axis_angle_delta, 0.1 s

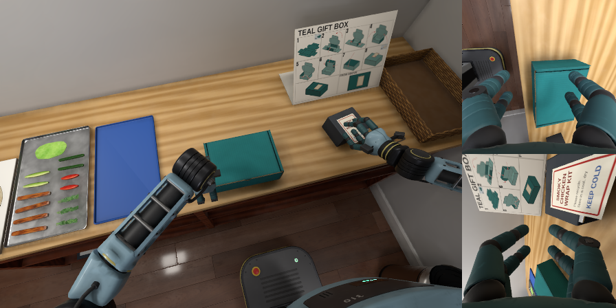R 535 -274 1011, 87 16 -48, -47 -9 -88, 28, tips 19 -22 131, 19 22 131, -19 22 131, -19 -22 131. L 456 253 1050, 21 -1 -98, 98 -2 21, 85, tips 18 51 131, 19 -50 131, -19 -51 131, -19 51 131. Base. Camera 238 214 1681, 41 -8 -91, -24 -97 -2

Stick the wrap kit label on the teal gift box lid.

right position: 0.0 0.0 0.0; rotation: -0.89 0.07 0.45 0.1; gripper: 2.8; thumb: 0.0 0.0 0.0; index: 0.0 0.0 0.0; middle: 0.0 0.1 0.0; ring: 0.0 0.0 0.0
left position: 0.0 0.0 0.0; rotation: -0.76 0.09 0.64 0.1; gripper: 8.5; thumb: 0.0 0.0 0.0; index: 0.0 0.0 0.0; middle: 0.0 0.1 0.0; ring: 0.0 0.0 -0.1
base: -2.7 -4.3 0.0
